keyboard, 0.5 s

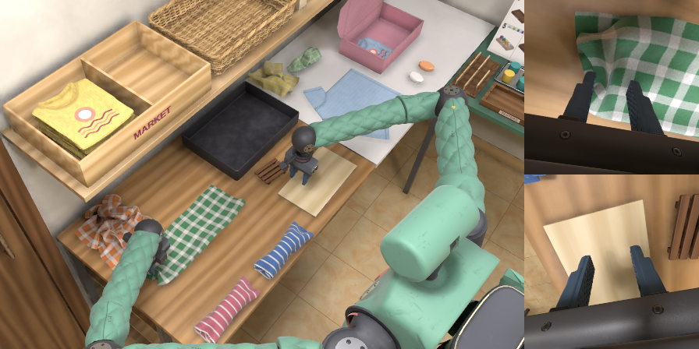R 186 1558 1176, 0 100 0, -79 0 61, 43. L -290 1635 856, -1 100 0, 55 0 83, 37. Base. Camera 2474, 3 80 61, 100 -4 0

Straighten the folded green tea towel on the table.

L> a15 r6 s2 z14
